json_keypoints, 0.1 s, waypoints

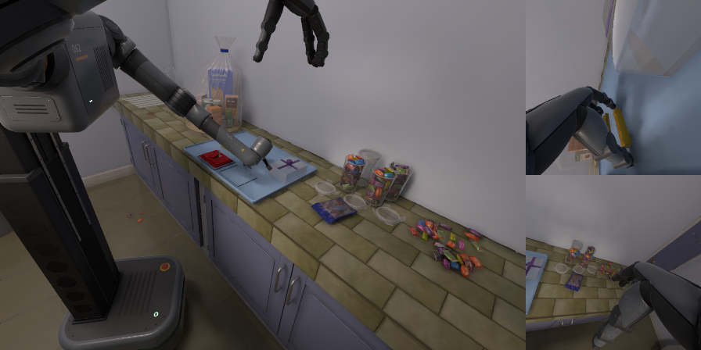R 566 -205 1292, 1 0 -100, 100 0 1, 96, tips 17 -11 123, 29 104 124, 6 105 125, -18 105 121. L 593 296 780, -46 49 -74, -67 -74 -8, 58, tips 18 5 123, 28 -96 125, 6 -44 69, -13 -41 62. Base. Camera 423 -712 1345, 19 82 -54, 98 -17 8
{"right": {"points": [565.2, -205.0, 1411.5, 508.3, -204.8, 1291.0, 624.2, -204.7, 1292.0], "thumb": [16.9, -11.0, 122.5], "index": [28.9, 104.1, 124.1], "middle": [5.6, 104.8, 124.6], "ring": [-17.8, 104.7, 121.1]}, "left": {"points": [647.9, 236.7, 868.4, 566.5, 267.0, 776.8, 618.8, 325.0, 783.1], "thumb": [17.6, 4.7, 123.4], "index": [28.1, -95.8, 124.9], "middle": [5.6, -44.5, 69.1], "ring": [-13.3, -41.2, 61.7]}, "base": [0.0, 0.0, 0.000]}

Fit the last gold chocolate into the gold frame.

{"right": {"points": [566.2, -204.7, 1410.6, 508.1, -204.6, 1290.6, 624.1, -204.6, 1290.6], "thumb": [17.0, -11.3, 123.3], "index": [28.9, 104.0, 124.2], "middle": [5.6, 104.3, 125.1], "ring": [-18.0, 104.8, 121.1]}, "left": {"points": [648.3, 237.0, 868.9, 567.0, 267.6, 777.5, 618.9, 325.1, 783.6], "thumb": [16.8, 4.0, 123.4], "index": [28.2, -96.2, 124.8], "middle": [5.6, -43.5, 74.1], "ring": [-13.3, -40.2, 66.7]}}
